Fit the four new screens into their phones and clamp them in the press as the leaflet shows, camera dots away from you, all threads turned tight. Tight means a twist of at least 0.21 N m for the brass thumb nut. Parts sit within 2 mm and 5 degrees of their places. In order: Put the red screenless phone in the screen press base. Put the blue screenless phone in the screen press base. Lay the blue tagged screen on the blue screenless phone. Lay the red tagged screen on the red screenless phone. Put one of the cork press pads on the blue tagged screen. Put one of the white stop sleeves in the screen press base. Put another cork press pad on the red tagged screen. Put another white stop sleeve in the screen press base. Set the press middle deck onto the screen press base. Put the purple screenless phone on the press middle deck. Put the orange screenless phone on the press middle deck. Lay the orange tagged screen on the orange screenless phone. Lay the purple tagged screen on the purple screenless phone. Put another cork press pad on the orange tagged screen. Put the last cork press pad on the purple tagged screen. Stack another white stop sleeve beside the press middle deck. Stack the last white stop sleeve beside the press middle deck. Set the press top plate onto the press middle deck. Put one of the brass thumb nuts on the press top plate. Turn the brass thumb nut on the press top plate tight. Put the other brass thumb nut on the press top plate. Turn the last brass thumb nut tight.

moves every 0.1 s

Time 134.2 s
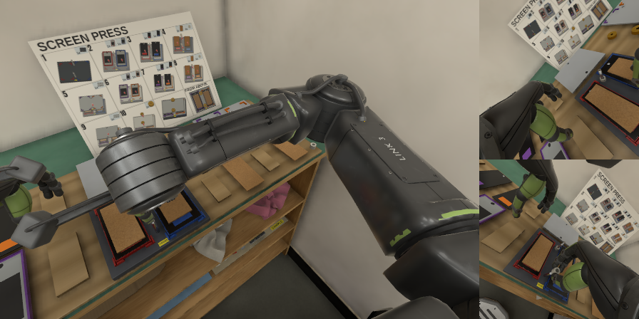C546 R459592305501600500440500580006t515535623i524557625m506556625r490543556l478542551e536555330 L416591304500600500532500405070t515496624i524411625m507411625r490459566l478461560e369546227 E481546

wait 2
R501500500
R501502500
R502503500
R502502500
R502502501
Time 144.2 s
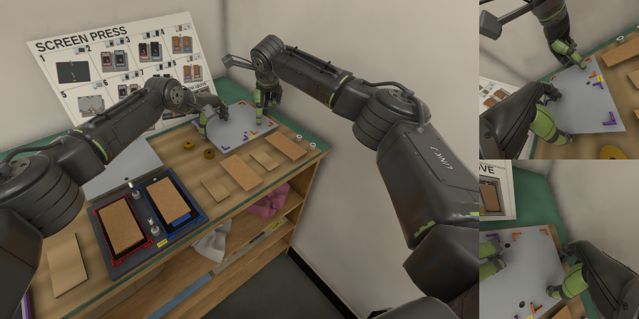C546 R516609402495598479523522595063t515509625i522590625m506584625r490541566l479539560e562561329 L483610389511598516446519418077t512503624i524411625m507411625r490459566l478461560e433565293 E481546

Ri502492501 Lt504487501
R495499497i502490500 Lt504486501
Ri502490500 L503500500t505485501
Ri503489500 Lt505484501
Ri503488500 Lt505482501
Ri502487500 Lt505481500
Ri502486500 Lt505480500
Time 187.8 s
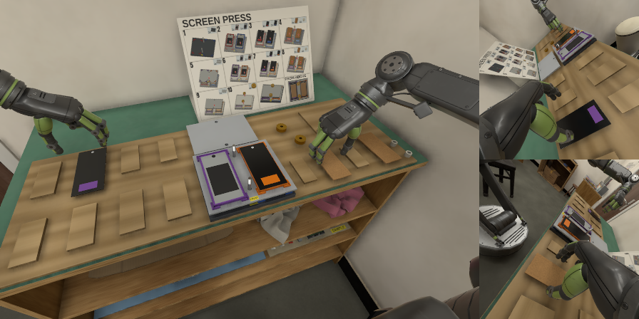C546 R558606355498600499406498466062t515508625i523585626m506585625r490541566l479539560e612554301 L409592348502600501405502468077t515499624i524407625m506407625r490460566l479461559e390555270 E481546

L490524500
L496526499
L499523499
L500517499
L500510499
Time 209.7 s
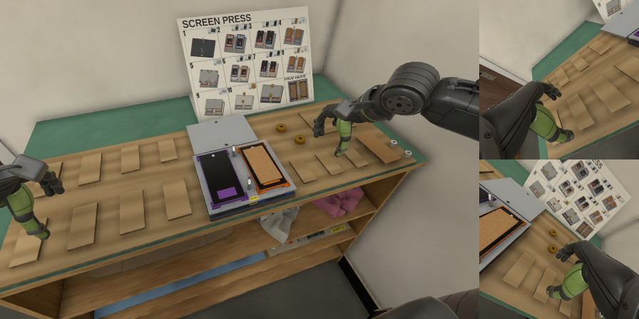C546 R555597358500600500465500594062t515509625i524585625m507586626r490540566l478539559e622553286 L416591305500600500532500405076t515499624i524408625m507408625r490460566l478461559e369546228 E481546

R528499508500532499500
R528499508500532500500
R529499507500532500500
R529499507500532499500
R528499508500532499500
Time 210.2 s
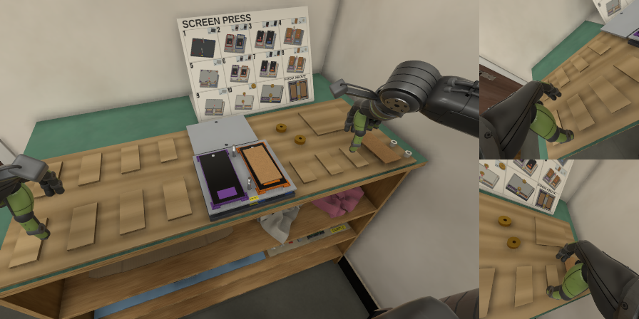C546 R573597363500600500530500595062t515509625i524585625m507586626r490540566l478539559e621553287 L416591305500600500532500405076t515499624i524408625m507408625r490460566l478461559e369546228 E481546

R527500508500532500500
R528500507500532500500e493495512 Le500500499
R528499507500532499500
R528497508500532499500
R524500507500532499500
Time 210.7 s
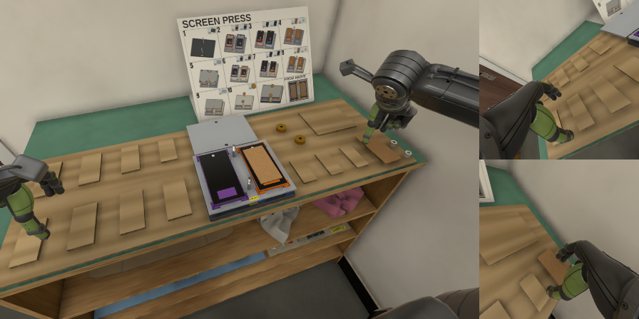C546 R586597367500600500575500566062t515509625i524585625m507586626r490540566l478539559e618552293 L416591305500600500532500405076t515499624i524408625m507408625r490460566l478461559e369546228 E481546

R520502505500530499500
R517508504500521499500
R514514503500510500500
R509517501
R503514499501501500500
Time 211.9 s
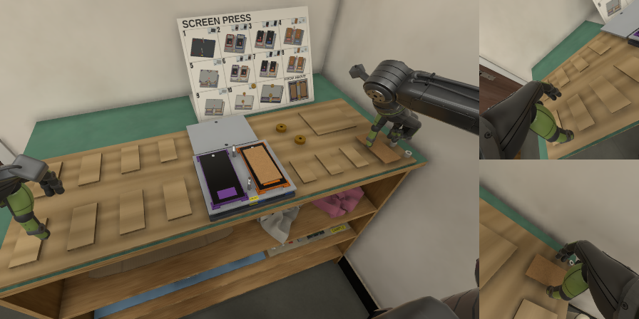C546 R597606370500600501595499532062t515509625i524585625m507586626r490540566l478539559e615553298 L416591305500600500532500405076t515499624i524408625m507408625r490460566l478461559e369546228 E481546

R499505498499498500500
R499511498499496499500t500505500i500495500m500495500
R499512498t500509500
R499509499500499500500t500504500i500495500m500495500
R499505499t500504500i500495500m500494500
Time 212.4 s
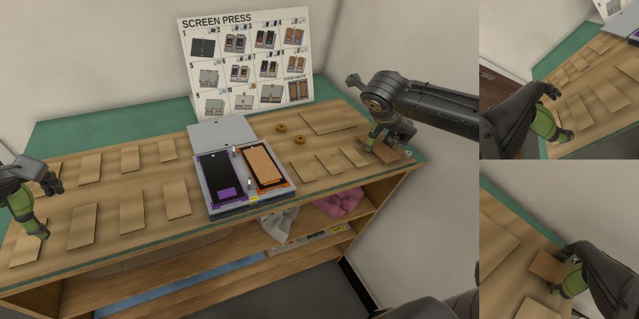C546 R596611370501600499593499536052t515514625i524580625m507581626r490540566l478539559e615554298 L416591305500600500532500405076t515499624i524408625m507408625r490460566l478461559e369546228 E481546

Rt501502500i500498500m500498500
Rt501509499i500497500m500497499r500500498l501501498
Rt501515498i499494499m499495498r500500497
Rt501516497m499494498r500500497l501501497
Rt501517497i499491499m500492498r500500497
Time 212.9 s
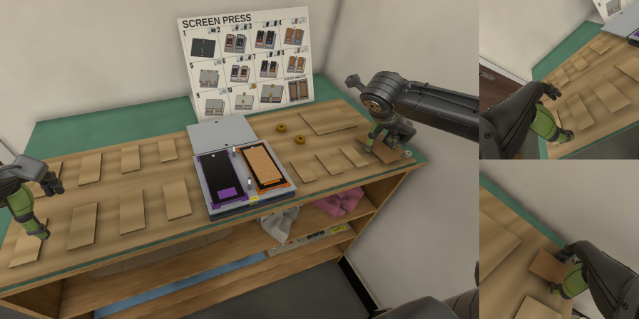C546 R596611370501600499593499536049t515516624i523579625m506579625r490540563l479540557e615554298 L416591305500600500532500405076t515499624i524408625m507408625r490460566l478461559e369546228 E481546

R500498499r500500497l500500498
R500489499r500500497l500500498
R500478499r500500497l500500498
R500468499
R498463499r500501497l500501498
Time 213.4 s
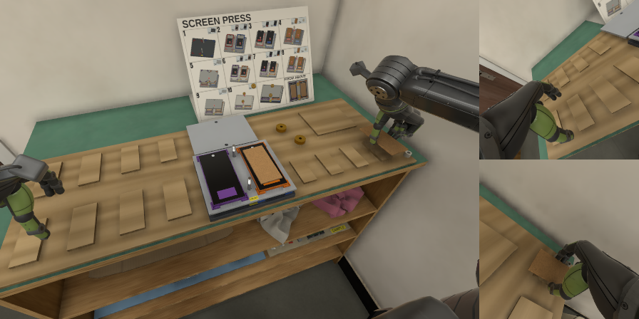C546 R596604370501600499593499536049t515515624i523579625m507579625r490540559l479540554e615553297 L416591305500600500532500405076t515499624i524408625m507408625r490460566l478461559e368546227 E481546

R494463498500498500500
R488468496500494500500e499491500
R479479494500484500500r500501499l500501499
R472491491500474500500
R467497489500469500500
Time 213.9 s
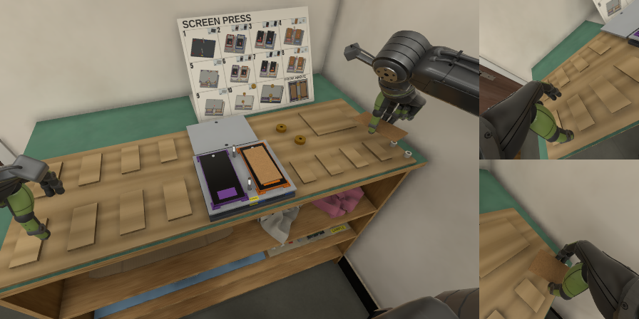C546 R586591367501600500579499561049t515515624i523579625m507579625r490542557l478542552e617551295 L416592305500600500532500405076t515499624i524408625m507408625r490460566l478461559e369546228 E481546

R464499488500469500500r500501499l500500499
R462499488500469501500
R463499489499469501500
R463499489499469500500
R463499488500469501500
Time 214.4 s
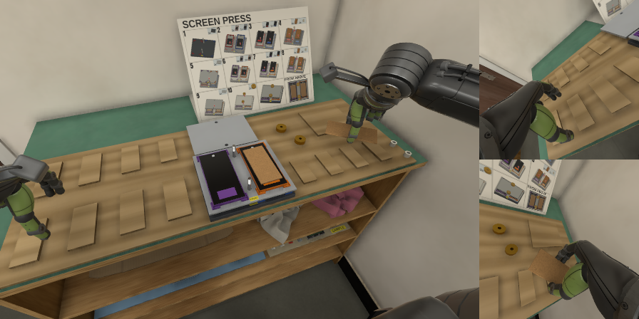C546 R566591361502600500532500595049t515515624i523579625m507579625r490542556l478542551e619552292 L416591305500600500532500405076t515499624i524408625m507408625r490460566l478461559e369546228 E481546

R462499488500469501500
R462499488499469501500
R462499489499469501500
R463499489500469501500
R463499489500469501500e495496506
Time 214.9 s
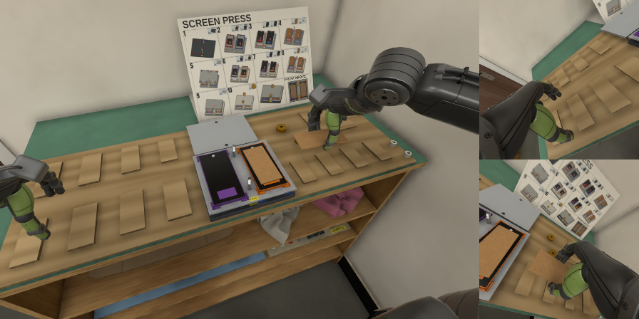C546 R546591355501600500474500597049t515515624i523579625m507579625r490542556l478542551e618552293 L416591305500600500532500405076t515499624i524408625m507408625r490460566l478461559e369546228 E481546

R462499488500469501500e494496509
R462499489500469501500e492497512
R463500489500469501500e490498514
R463499489500469501500e487497517
R463499488500469500500e485495519
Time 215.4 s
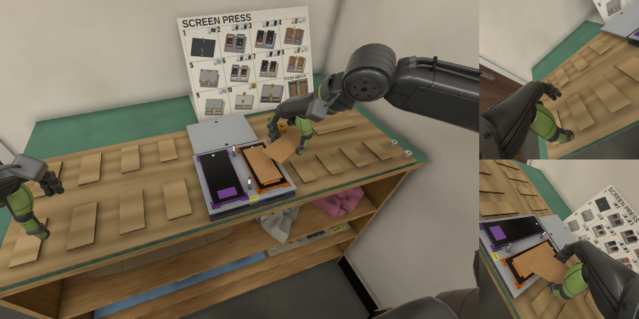C546 R528590350500600500429500570049t515515624i523579625m507579625r490542556l478542551e613549300 L416591305500600500532500405076t515499624i524408625m507408625r490460566l478461559e369546228 E481546

R463499489500470500500
R463499489500469501500
R463499489500469501500
R463499488500469501500
R463499488500469501500
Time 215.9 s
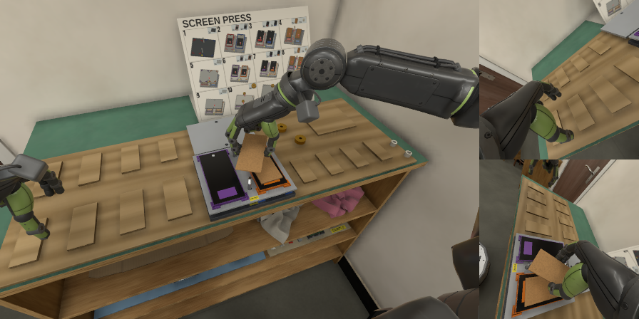C546 R505590343500600500401500514049t515515624i523579625m507579625r490542556l478542551e601548313 L416591305500600500532500405076t515499624i524408625m507408625r490460566l478461559e369546228 E481546

R464499489500469501500
R468500490500469500500
R473502491500471500500
R479508493500480501500e474503513
R485514494500491501500e485503507
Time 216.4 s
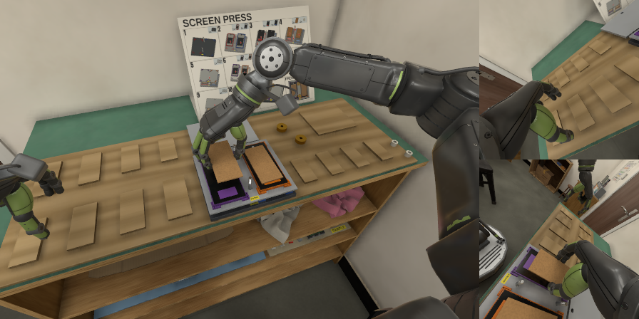C546 R491592339500600499405499469049t515515624i523579625m507579625r490542556l478542551e583550324 L416591305500600500532500405076t515499624i524408625m507408625r490460566l478461559e369546227 E481546

R493515497e494506503
R498514498
R501510499
R501505499
hold
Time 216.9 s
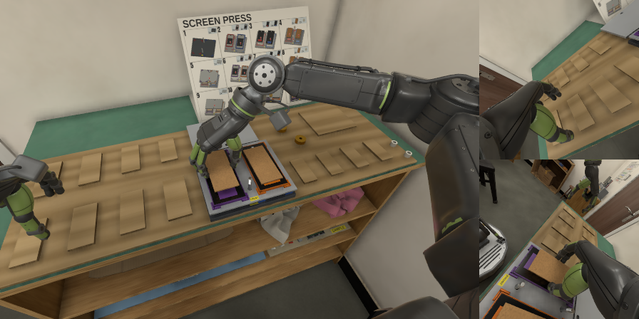C546 R489599338499600499406499467049t515515624i523579625m507579625r490542556l478542551e581553325 L416591305500600500532500405076t515499624i524408625m507408625r490460566l478461559e369546227 E481546

hold
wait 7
R502502500
R502505501501501500500
R502506500
R501505499t500513498i500493499m499494499
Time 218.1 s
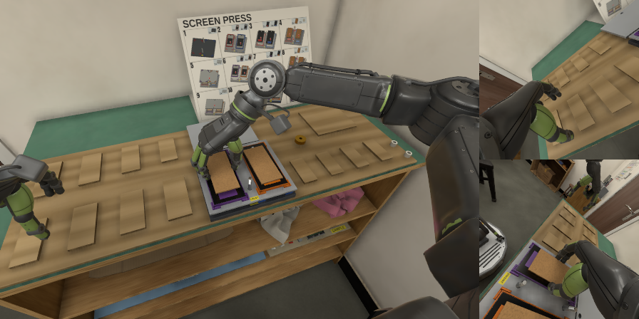C546 R490601339499600500405499468049t515515624i523579625m507579625r490542556l478542551e582554324 L416591305500600500532500405076t515499624i524408625m507408625r490460566l478461559e369546227 E481546

Rt500504500i500498500m500498500
R500500500t500499500i500501500m500501500
Rt500497500i500503500m500503500
Rt500496500i500505500m500505500
Rt501495500i500505500m500505500r500500503l501499504
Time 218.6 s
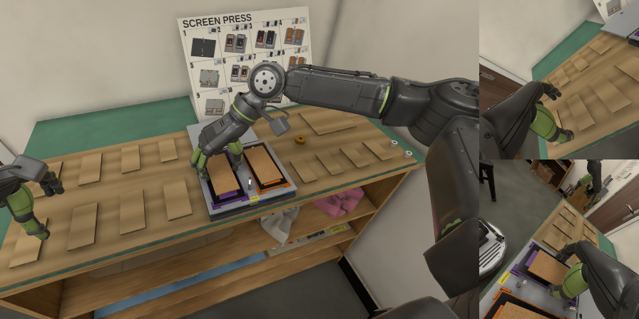C546 R489602339499600500405499468058t514511624i524583625m506584625r490542556l478541551e582555324 L416591305500600500532500405076t515499624i524408625m507408625r490460566l478461559e369546227 E481546

R501499499i500503500m500502500r500499503l500499503
Rt500498500r500498507l501498505
Rr500500504l500499503
Rr500500503l500500503
Rr500500502l500500503
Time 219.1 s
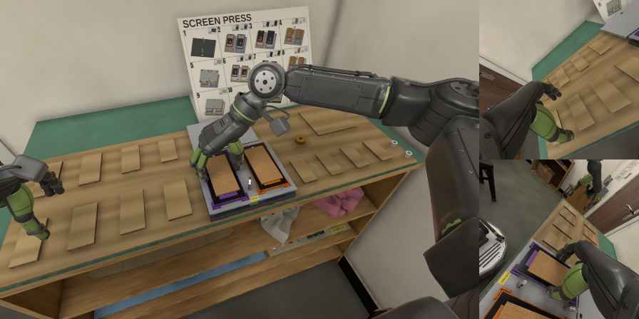C546 R490602339499600500405499468062t515508624i524585625m506585625r490541563l478540557e582555324 L416591305500600500532500405076t515499624i524408625m507408625r490460566l478461559e369546227 E481546

Rt500501500l501500502
Rr500500502
Rl501500501
Rr500500502
Rr500499501
hold
R501497499
R505491500
R510485502500502500500t500506500i500494500m500494500
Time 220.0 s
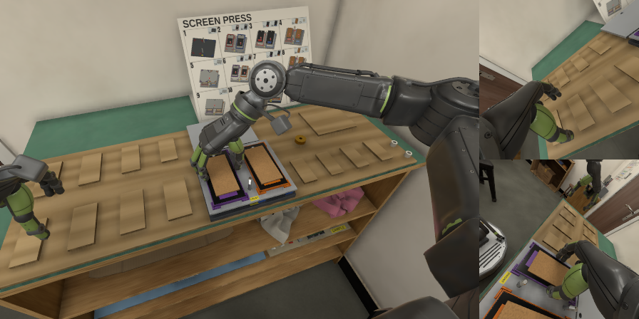C546 R490600339499600500405499468061t515509624i524585625m506585625r491540566l479539559e583554324 L416591305500600500532500405076t515499624i524408625m507408625r490460566l478461559e369546227 E481546

R520488505500513500500t500512500i500488500m500488500
R531494508500524500500t500512500i500488500m500488500
R540498511500530500500t500510500i500488500m500488500
R545499512500531500500t500509500i500495500m500495500
R547499512500531500500t500503500i500495500m500495500e539496468
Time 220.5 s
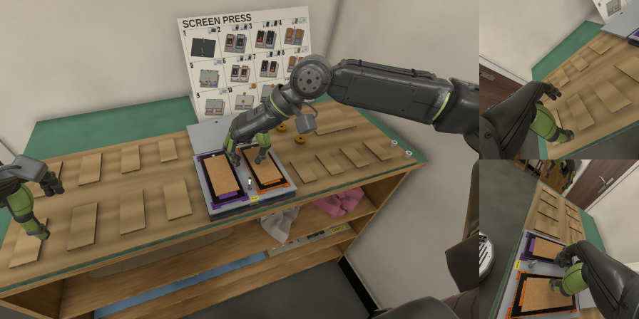C546 R507597344500600500400499509030t515524625i524569626m506569625r491540566l479539559e600552313 L416591305500600500532500405076t515499624i524408625m507408625r490460566l478461559e369546227 E481546

R546499512500531500500t500503500i500497500e534496468
R546499513500532500500t500503499i500497499m500497499
R546499513500532499500t500502500i500499500m500499500
R546499513500532499500
R546499513500532500500
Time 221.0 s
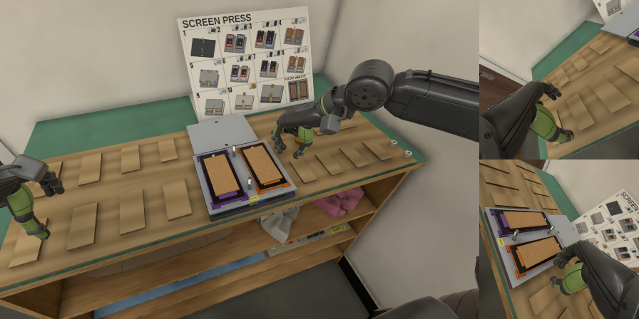C546 R532597351500600500423500564024t515528624i524566625m506566625r491540566l479539559e616552297 L416591305500600500532500405076t515499624i524408625m507408625r490460566l478461559e369546228 E481546

R546499513500531500500
R545499513500531499500
R545500513499532499500
R545500512499532500500
R546499513500532500500
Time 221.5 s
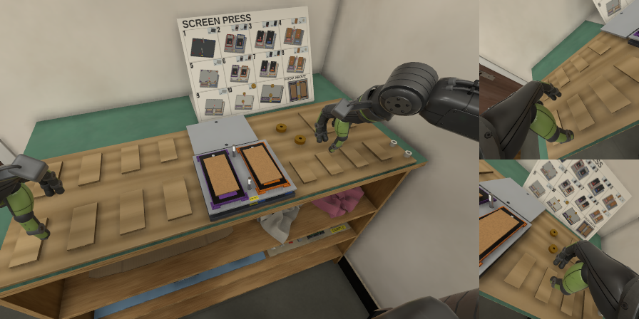C546 R557598358499600499472500596024t515528624i524566626m506566625r491540566l479539559e622554285 L416591305500600500532500405076t515499624i524408625m507408625r490460566l478461559e369546228 E481546

R546499513500531499500
R546499513500531499500
R546499513500532499500
R545499513500532499500
R545499514500531499500
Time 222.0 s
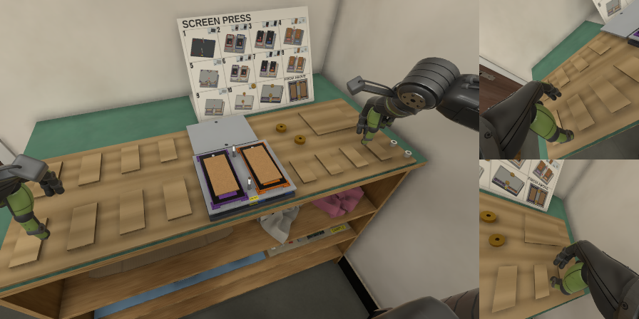C546 R582597366499600500531500595024t515528624i524566626m506566625r491540566l479539559e623554283 L416591305500600500532500405076t515499624i524408625m507408625r490460566l478461559e368546228 E481546

R545499514500531500500
R544500513500531500500
R540500511500531499500
R534501510500529499500
R525507508500519499500
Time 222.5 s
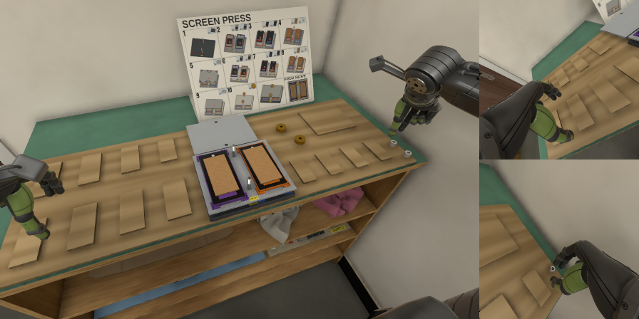C546 R603598372499600500575501567024t515528624i524566626m506566625r491540566l479539559e621554288 L416591305500600500532500405076t515499624i524408625m507408625r490460566l478461559e368546228 E481546

R517514505500509499500
R508516502
R502514500e500498500 Le501500500
R500509499500500500500
R499503499
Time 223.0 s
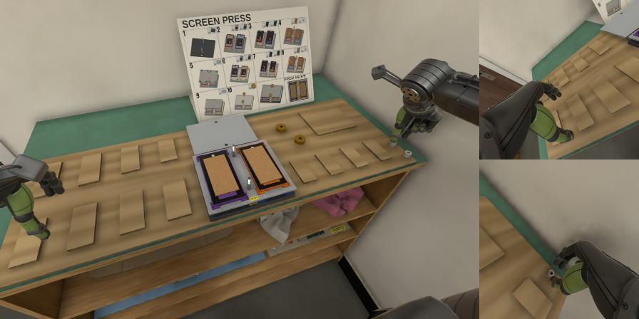C546 R610605374499600500583501556024t515528624i524566626m506566625r491540566l479539559e620554289 L416591305500600500532500405076t515499624i524408625m507408625r490460566l478461559e368546228 E481546

R499501499
hold
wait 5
R499498499
R498498499
hold
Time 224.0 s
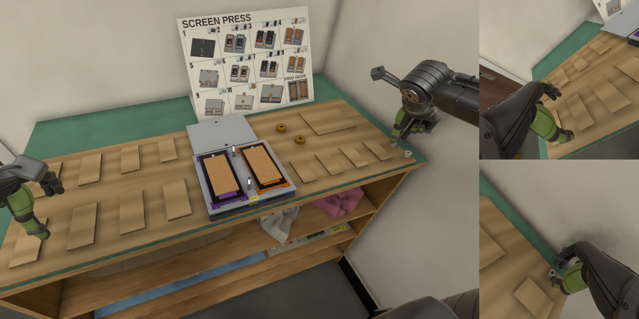C546 R609606374499600500583501556024t515528624i524566626m506566625r491540566l479539559e620554289 L416591305500600500532500405076t515499624i524408625m507408625r490460566l478461559e368546228 E481546

hold
R500499499
R500500499
R500506499
R499511500t500505500i500494500m500495500
R499511500
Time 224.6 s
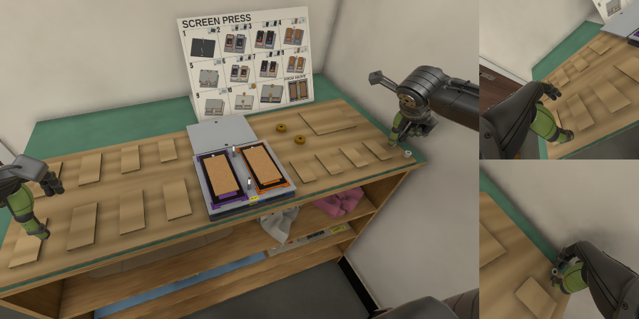C546 R609609374499600500583501556018t515530625i524563626m506563626r491540566l479539559e620554290 L416591305500600500532500405076t515499624i524408625m507408625r490460566l478461559e368546228 E481546

R499509500t500505500i500494500m500494500
R499505499500500499500t500505500i500495500m500495500
Rt500505500i500496500m500496500
Rt500504499i499497499m500498499
Rt501509497i499495498m500496498r500500498l500500498
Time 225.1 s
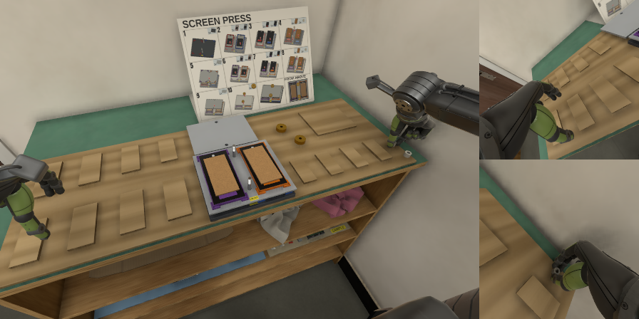C546 R609611374500600500583500556009t515534625i524558626m506558625r491540566l479539559e620555290 L416591305500600500532500405076t515499624i524408625m507408625r490460566l478461559e369546228 E481546

Rt501513495i499494497m499495497r500500497
Rt501514495m499495497l500500497
R500499500t502514495i498493497m499494497r500500497
Ri498492498r500500497l501500498
Rm500494498l501501498
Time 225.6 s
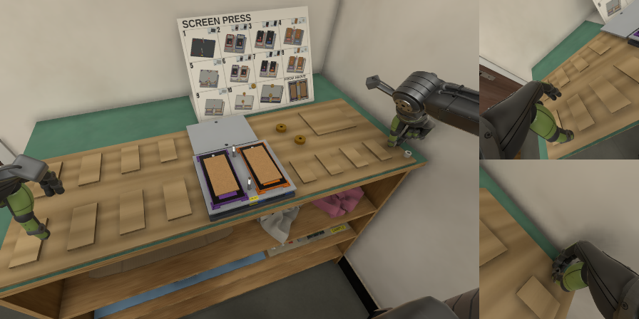C546 R609611374500600500583500556006t515536624i524557625m505557624r491540561l479540555e620555290 L416591305500600500532500405076t515499624i524408625m507408625r490460566l478461559e369546228 E481546

Ri498491497r499500497l500501498
R500494499l500500498
R500485499r500501497l500500498
R499474499
R499465499
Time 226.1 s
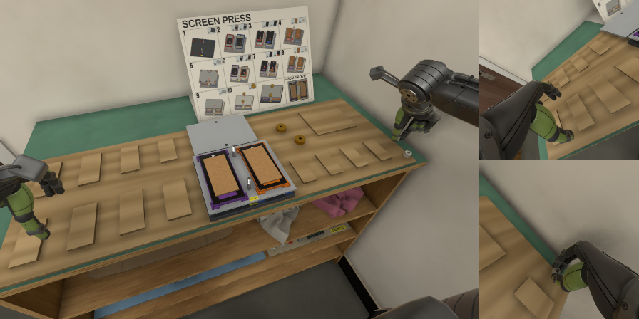C546 R609604374500600500583500556006t515536624i524557625m506556625r491541557l479540552e620554290 L416591305500600500532500405076t515499624i524408625m507408625r490460566l478461559e368546228 E481546

R497462499t501514495r499501499l500501499
R492462498
R480471496500496500500
R466484494500488500500r500502499l500501499
R456494492500483500500
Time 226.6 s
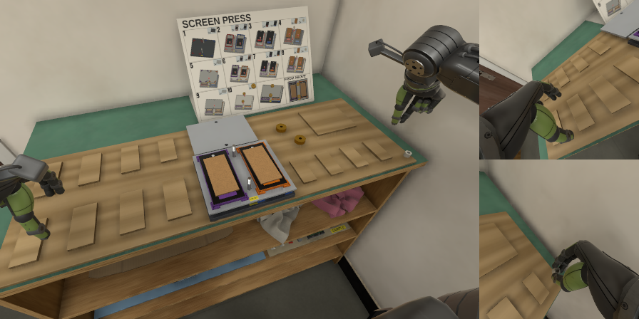C546 R599590372500600500576500565006t515536624i524557625m506556625r490543556l478542551e619552291 L416591305500600500532500405076t515499624i524408625m507408625r490460566l478461559e368546228 E481546

R450498491500482500500
R447499490500482500500
R447499490500483500500e493495510
R448499490499483500500e492494512
R448498491499483501500e490496515
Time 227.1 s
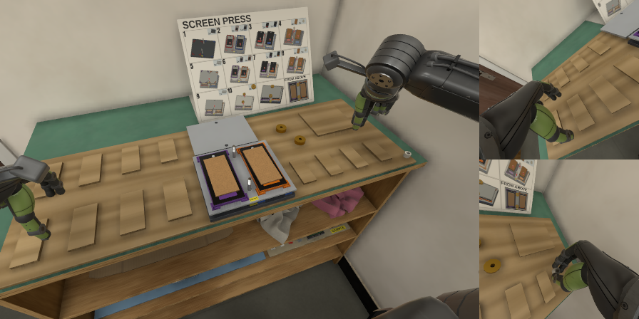C546 R571590367501600500551500586006t515536624i524557625m506556625r490543556l478542551e617551295 L416592305500600500532500405076t515499624i524408625m507408625r490460566l478461559e369546228 E481546

R448499491500483501500e488496516
R448499491500483500500
R449499490500483500500
R449499490500483501500
R448499490500482501500
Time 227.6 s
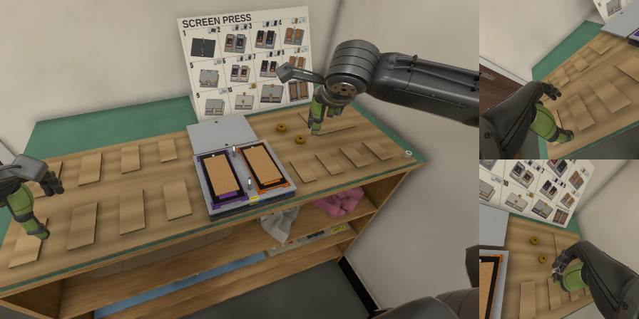C546 R543590363500600500521500598006t515536624i524557625m506556625r490543556l478542551e609549305 L416591305500600500532500405076t515499624i524408625m507408625r490460566l478461559e369546228 E481546

R448499491500482500500
R449499490500483500500e474495522
R449499490500483500500e473493521
R448499490500483501500e472494520
R448499491500483501500
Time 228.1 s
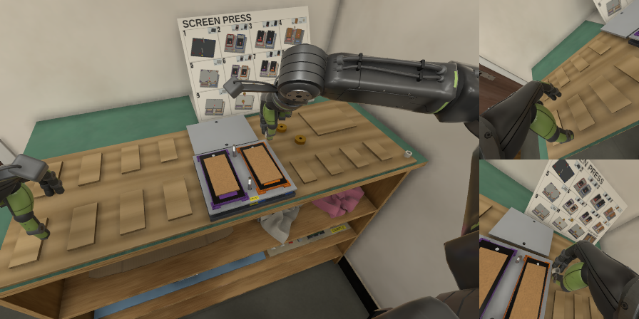C546 R515590358501600500488500599006t515536624i524557625m506556625r490543556l478542551e595546317 L416591305500600500532500405076t515499624i524408625m507408625r490460566l478461559e369546228 E481546

R451499491500483500500
R455499491500484500500
R466501493500488501500
R481505496500494501500
R493506498
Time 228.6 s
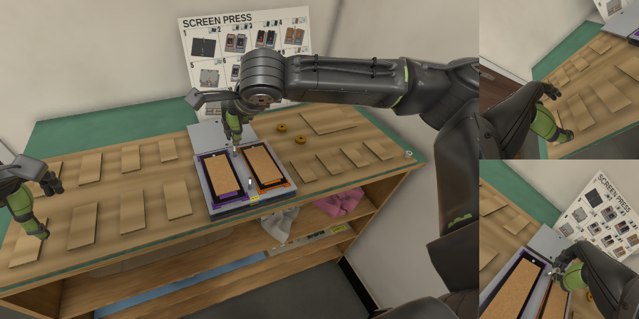C546 R497591355501600500468500595006t515536624i524557625m506556625r490543556l478542551e582546324 L416591305500600500532500405076t515499624i524408625m507408625r490460566l478461559e369546227 E481546

R499504499
R500501499
R500500499500499500500
hold
hold
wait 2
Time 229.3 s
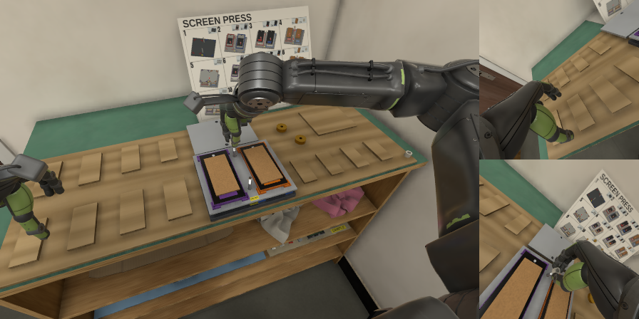C546 R496592355501600500467500594006t515536624i524557625m506556625r490543556l478542551e581547324 L416591305500600500532500405076t515499624i524408625m507408625r490460566l478461559e369546227 E481546

hold
hold
R502499499
Rt501513496m500495498
hold
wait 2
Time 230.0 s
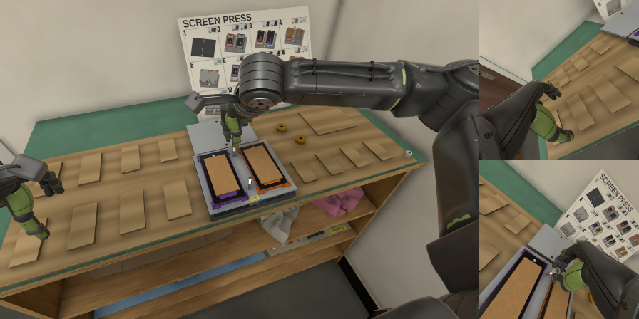C546 R497592355501600500467500594006t514536624i524557625m506557625r490543556l478542551e581547324 L416591305500600500532500405076t515499624i524408625m507408625r490460566l478461559e369546227 E481546

R502500499500500501500
R503501499
R502502500
R501502500
R501502501
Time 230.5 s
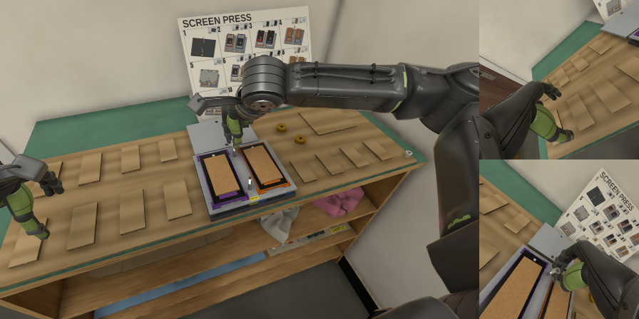C546 R497593355500600500467500594006t514536624i524557625m506557625r490543556l478542551e582548324 L416591305500600500532500405076t515499624i524408625m507408625r490460566l478461559e369546227 E481546

R502501501
R502501501
R501501500
R501502500
R500502499
